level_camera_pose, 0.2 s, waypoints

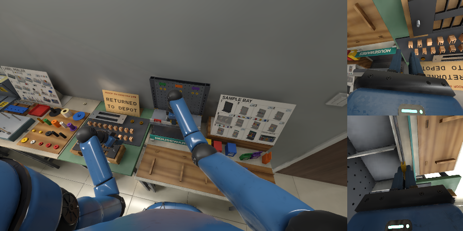R 4 691 498, -1 100 1, -20 1 -98, 9. L -324 709 372, 26 91 33, -80 1 60, 24. Base. Camera 925, 0 78 62, 100 0 0
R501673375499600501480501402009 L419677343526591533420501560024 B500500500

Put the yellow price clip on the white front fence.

R501673375500600501480501402000
